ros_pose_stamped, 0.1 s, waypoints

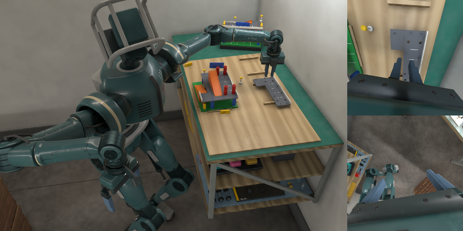R 287 -385 257, 0 0 -100, 0 -100 0, 110. L 380 654 106, -1 0 -100, 86 51 -1, 20. Base. Camera 756 -775 1071, -43 62 -66, 84 54 -4
right_pose: {position: {x: 0.2874, y: -0.3849, z: 0.2573}, orientation: {x: -1.000, y: 0.000, z: 0.000, w: 0.000}}
right_gripper: {position: 0.1100}
left_pose: {position: {x: 0.3798, y: 0.6536, z: 0.1064}, orientation: {x: -0.495, y: -0.869, z: 0.003, w: 0.006}}
left_gripper: {position: 0.0198}
base: {forward: 0.0000, left: 0.0000, turn_left: 0.000}

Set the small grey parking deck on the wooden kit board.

right_pose: {position: {x: 0.2873, y: -0.3849, z: 0.2568}, orientation: {x: -1.000, y: 0.000, z: 0.000, w: 0.000}}
left_pose: {position: {x: 0.4269, y: 0.6706, z: 0.0874}, orientation: {x: -0.441, y: -0.898, z: -0.002, w: 0.006}}
base: {forward: -0.0003, left: 0.0004, turn_left: 0.000}
